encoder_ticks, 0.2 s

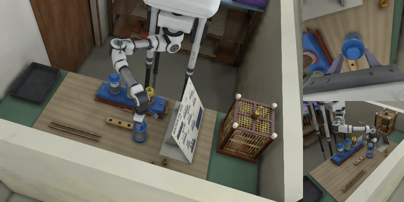R joints 54 101 -92 101 -80 85 -44, 752 -31 174, 0 0 -100, 100 0 0, 64. Torso joints 673. Base. Camera 1520 170 1446, -59 -12 -80, -28 96 7
2663,3194,996,3193,1138,3020,1546,64,673,0,0,2048

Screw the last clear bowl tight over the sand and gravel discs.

2664,3184,985,3198,1126,3009,1550,64,673,0,0,2048
